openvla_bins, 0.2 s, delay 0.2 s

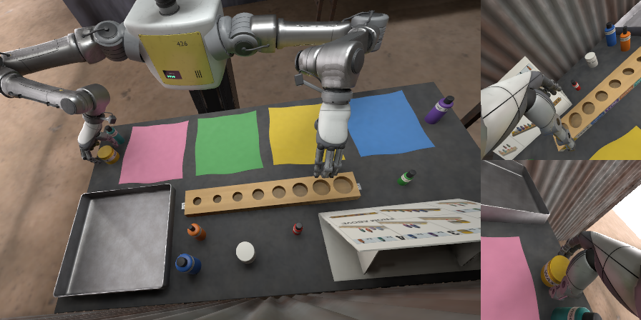R -523 -28 916, 13 48 87, -71 65 -26, 69, tips 12 8 134, 25 93 135, 7 93 135, -11 44 72. L 213 -19 632, 12 49 87, 11 -87 47, 104, tips 9 10 133, 25 -112 135, 7 -113 135, -11 -113 131. Base. Camera 759, -12 -49 -86

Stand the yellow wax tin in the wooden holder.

128 128 128 128 128 128 135 128 129 128 128 126 128 128 126 128 128 128 128 128 128 128 128 128 128 255 128 128 128 128 128 128 128 128 128 128 128 128 128 128 128
